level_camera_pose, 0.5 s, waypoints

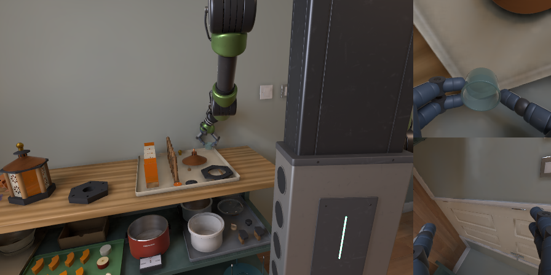R 552 241 1069, 9 54 84, 6 -84 53, 126, tips 0 -75 146, 12 74 147, -12 74 147. L -2 439 1302, 4 99 13, -96 0 26, 39, tips 0 28 129, 12 -28 131, -12 -28 131. Base. Camera 487, -1 29 96, 100 3 0
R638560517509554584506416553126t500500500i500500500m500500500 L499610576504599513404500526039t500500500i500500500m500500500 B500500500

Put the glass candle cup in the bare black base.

L494588571503599513403500525024t500493497i500505498m500505499
